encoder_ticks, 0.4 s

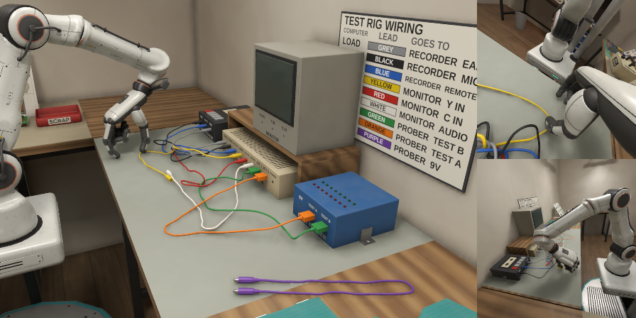R joints -24 17 99 -39 124 157, 423 147 16, 4 -14 -99, -100 -9 -2, 40, tips 22 24 171, 21 108 172, 9 62 105, -14 57 93, -31 56 84. Torso joints 355. Base. Camera 223 -1093 519, 39 83 -40, 90 -43 0
1776,2247,3171,1609,3461,3838,40,22,24,171,21,108,172,9,62,105,-14,57,93,-31,56,84,355,0,0,2048

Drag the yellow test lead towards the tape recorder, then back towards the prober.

1778,2247,3161,1594,3486,3821,45,19,21,171,21,110,173,9,62,106,-14,57,94,-30,55,85,355,0,0,2048
